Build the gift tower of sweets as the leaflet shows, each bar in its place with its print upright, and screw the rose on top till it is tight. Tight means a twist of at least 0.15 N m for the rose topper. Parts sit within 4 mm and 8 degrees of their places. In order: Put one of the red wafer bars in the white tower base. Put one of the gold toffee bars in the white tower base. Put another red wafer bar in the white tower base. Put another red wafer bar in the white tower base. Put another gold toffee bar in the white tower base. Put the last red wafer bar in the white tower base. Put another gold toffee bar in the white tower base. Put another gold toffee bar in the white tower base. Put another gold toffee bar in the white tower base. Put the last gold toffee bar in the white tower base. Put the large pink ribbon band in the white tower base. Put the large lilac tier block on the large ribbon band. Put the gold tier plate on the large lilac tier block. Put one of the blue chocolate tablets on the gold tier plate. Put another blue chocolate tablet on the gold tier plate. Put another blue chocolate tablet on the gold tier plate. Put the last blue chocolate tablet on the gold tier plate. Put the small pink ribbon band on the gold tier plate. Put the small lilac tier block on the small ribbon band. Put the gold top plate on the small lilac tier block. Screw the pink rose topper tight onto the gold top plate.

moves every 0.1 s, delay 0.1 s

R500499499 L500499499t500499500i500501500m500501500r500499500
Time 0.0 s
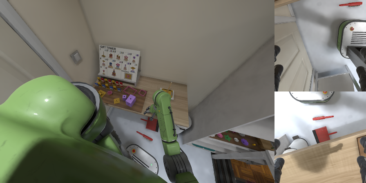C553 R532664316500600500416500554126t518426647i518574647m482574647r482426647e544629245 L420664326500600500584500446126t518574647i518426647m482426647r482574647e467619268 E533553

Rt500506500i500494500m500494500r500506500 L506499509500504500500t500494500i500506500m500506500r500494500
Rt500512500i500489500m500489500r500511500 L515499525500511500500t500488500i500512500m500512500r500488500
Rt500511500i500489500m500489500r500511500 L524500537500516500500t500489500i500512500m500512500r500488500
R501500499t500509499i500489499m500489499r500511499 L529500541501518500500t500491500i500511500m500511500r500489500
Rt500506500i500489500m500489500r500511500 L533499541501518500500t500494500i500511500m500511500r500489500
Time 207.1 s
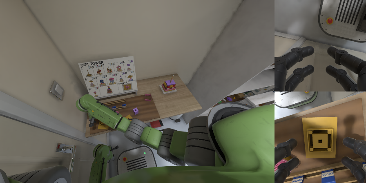C553 R432670313501600500400501501073t518456646i518545646m482545646r482454646e500619279 L444731261500600500543500410021t518518646i518482647m482482647r482518647e457635193 E486553

hold
hold
hold
hold
R503499501
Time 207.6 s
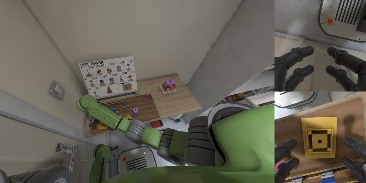C553 R432670313501600500400501501073t518456646i518545646m482545646r482454646e500619279 L444731261500600500543500410021t518518646i518482647m482482647r482518647e458635193 E486553

R504500501
hold
hold
hold
R500508500
R500518500500500501500
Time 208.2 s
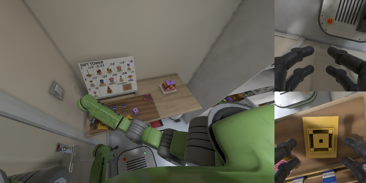C553 R432671313500600500400500501073t518456646i518545646m482545646r482454646e501620279 L444731261500600500543500410021t518518646i518482647m482482647r482518647e457635193 E486553

R501523500
R502522499
R502518499
R501513499
R501508500
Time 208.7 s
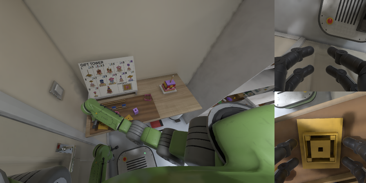C553 R432682313500600500400500501073t518456646i518545646m482545646r482454646e501624279 L444731261500600500543500410021t518518646i518482647m482482647r482518647e457635192 E486553

R501505499
hold
hold
hold
Rt500505500i500495500m500494500r500506500
hold
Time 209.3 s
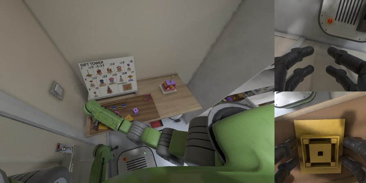C553 R432684313500600500400500501072t518456646i518544646m482544646r482455646e502624279 L444731261500600500543500410021t518518646i518482647m482482647r482518647e457635193 E486553

Rt500505500i500495500
Rt500505500i500495500m500495500r500505500
Rt500505500i500495500m500495500r500505500
Rt500505500i500495500m500495500r500505500
Rt500499500i500495500m500500501r500505500
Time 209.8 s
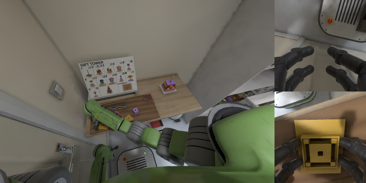C553 R432684313500600500400500501058t518463646i518538647m482537646r482463646e502624279 L444731261500600500543500410021t518518646i518482647m482482647r482518647e457635193 E486553

Rt500502500i500497500m500497500r500503500
Rt500507499i500490499m500490499r500509499
Rt500512498i500484497m500483497r500515498
R501498500t500513498i500482497m500482497r500517497
R501495500t500512498
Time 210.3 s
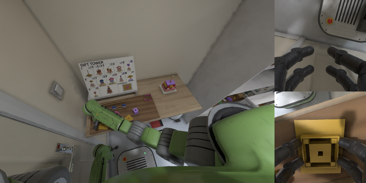C553 R432684313500600500400500501055t518464646i518536647m482536647r482464646e502624279 L444731261500600500543500410021t518518646i518482647m482482647r482518647e457635193 E486553

R501491500
R501487500
R501482499
R502478499
R502480499
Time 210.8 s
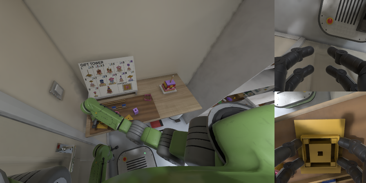C553 R432676313499600500400499501055t518464646i518536647m482536647r482464646e502622279 L444731261500600500543500410021t518518646i518482647m482482647r482518647e457635193 E486553

R501487500
R500494500
hold
R501499499
hold
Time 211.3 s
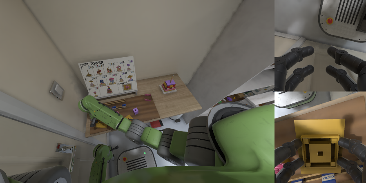C553 R432673313500600500400500501055t518464646i518536647m482536647r482464646e501621279 L444731261500600500543500410021t518518646i518482647m482482647r482518647e458635192 E486553

hold
R512494508
R524487517
R534482524
R540480528500501500500
R543480530500504499500
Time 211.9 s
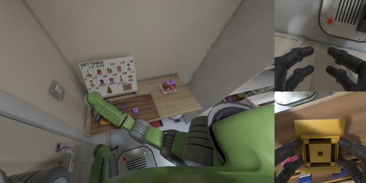C553 R441668319499600500400499501055t518464646i518536647m482536647r482464646e506621281 L445731261500600500543500410021t518518646i518482647m482482647r482518647e458635193 E486553

R543480530500508499500
R544481529500511499500
R544482529500512499500
R544482529500512499500e518485507 Le500500499
R545482529500512499500e518481507 Le500500499
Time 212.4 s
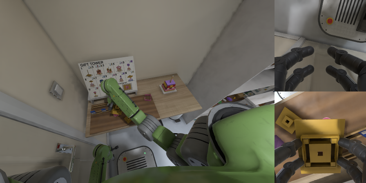C553 R466657337499600500402499518055t518464646i518536647m482536647r482464646e519617285 L444731261500600500543500410021t518518646i518482647m482482647r482518647e457635192 E486553

R546482529500513499500e517480507 Le500500499
R546483529500514499500e516480508 Le500500499
R546484528500514499500e515481509 Le500500499
R545484528500514499500e514484511
R546484528500514499500e514482512 Le499499501
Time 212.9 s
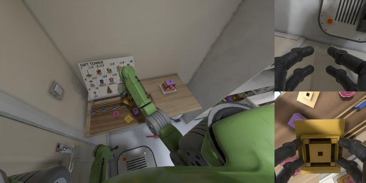C553 R490648353499600500409499542055t518464646i518536647m482536647r482464646e527607290 L444731261500600500543500410021t518518646i518482647m482482647r482518647e457635192 E486553

R546484527500514499500e513483513 Le500501500
R546484527501514499500e513488516
R545485527501514499500e513489518
R546486527500515499500e514487518 Le500499501
R546486526500514500500e515487520
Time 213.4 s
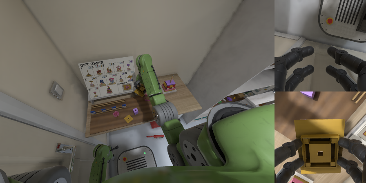C553 R514641368500600499424500565055t518464646i518536647m482536647r482464646e535600299 L444732261500600500543500410021t518518646i518482647m482482647r482518647e457636192 E486553

R546486526501514500500e516484519 Le500501500
R547487526501514499500e516484521
R547488525501514499500e517487523
R547488526501514499500e518488524
R547489526501513499500e519488524
